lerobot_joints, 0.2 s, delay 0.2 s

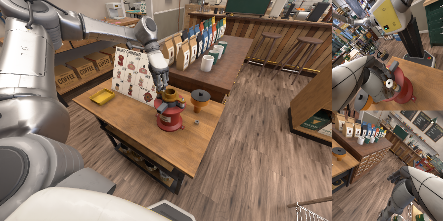R joints 16 107 31 108 -75 94 -150, 407 -388 444, 0 0 -100, 100 0 0, 104, tips 9 -10 133, 25 112 135, 7 113 135, -11 113 131. L joints 101 73 -110 86 -30 81 70, 552 272 220, 1 -1 -100, 57 82 0, 29, tips 15 -28 134, 26 -73 135, 6 -74 135, -11 -44 69. Torso joints 645. Base. Head 25 45. Camera 128 34 545, 64 29 -71, 42 -91 0
{"right_j1.pos": 15.5, "right_j2.pos": 106.5, "right_j3.pos": 31.1, "right_j4.pos": 108.4, "right_j5.pos": -74.9, "right_j6.pos": 93.6, "right_j7.pos": -149.9, "right_grip.pos": 100, "right_thumb_x.pos": 8.8, "right_thumb_y.pos": -10.0, "right_thumb_z.pos": 133.1, "right_index_x.pos": 24.9, "right_index_y.pos": 112.2, "right_index_z.pos": 134.9, "right_middle_x.pos": 6.5, "right_middle_y.pos": 112.7, "right_middle_z.pos": 135.3, "right_ring_x.pos": -11.4, "right_ring_y.pos": 113.1, "right_ring_z.pos": 131.4, "left_j1.pos": 101.1, "left_j2.pos": 73.1, "left_j3.pos": -110.4, "left_j4.pos": 85.6, "left_j5.pos": -30.0, "left_j6.pos": 80.9, "left_j7.pos": 69.9, "left_grip.pos": 28, "left_thumb_x.pos": 14.9, "left_thumb_y.pos": -28.3, "left_thumb_z.pos": 133.8, "left_index_x.pos": 25.7, "left_index_y.pos": -73.2, "left_index_z.pos": 135.2, "left_middle_x.pos": 6.5, "left_middle_y.pos": -73.8, "left_middle_z.pos": 134.9, "left_ring_x.pos": -10.6, "left_ring_y.pos": -43.8, "left_ring_z.pos": 68.9, "t1.pos": 645.0, "forward.pos": 0.0, "left.pos": 0.0, "turn_left.pos": 0.0, "pan.pos": 24.8, "tilt.pos": 45.3}

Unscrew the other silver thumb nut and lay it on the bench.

{"right_j1.pos": 15.6, "right_j2.pos": 106.4, "right_j3.pos": 31.3, "right_j4.pos": 108.5, "right_j5.pos": -75.0, "right_j6.pos": 93.8, "right_j7.pos": -149.8, "right_grip.pos": 100, "right_thumb_x.pos": 8.8, "right_thumb_y.pos": -9.9, "right_thumb_z.pos": 133.1, "right_index_x.pos": 24.9, "right_index_y.pos": 112.2, "right_index_z.pos": 134.9, "right_middle_x.pos": 6.5, "right_middle_y.pos": 112.7, "right_middle_z.pos": 135.4, "right_ring_x.pos": -11.4, "right_ring_y.pos": 113.0, "right_ring_z.pos": 131.4, "left_j1.pos": 102.4, "left_j2.pos": 60.6, "left_j3.pos": -108.0, "left_j4.pos": 77.3, "left_j5.pos": -45.3, "left_j6.pos": 105.9, "left_j7.pos": 30.7, "left_grip.pos": 27, "left_thumb_x.pos": 14.5, "left_thumb_y.pos": -28.0, "left_thumb_z.pos": 133.9, "left_index_x.pos": 25.7, "left_index_y.pos": -73.3, "left_index_z.pos": 135.2, "left_middle_x.pos": 6.5, "left_middle_y.pos": -73.7, "left_middle_z.pos": 134.9, "left_ring_x.pos": -10.6, "left_ring_y.pos": -43.3, "left_ring_z.pos": 71.4, "t1.pos": 645.6, "forward.pos": 0.0, "left.pos": 0.2, "turn_left.pos": 0.0, "pan.pos": 24.8, "tilt.pos": 45.3}
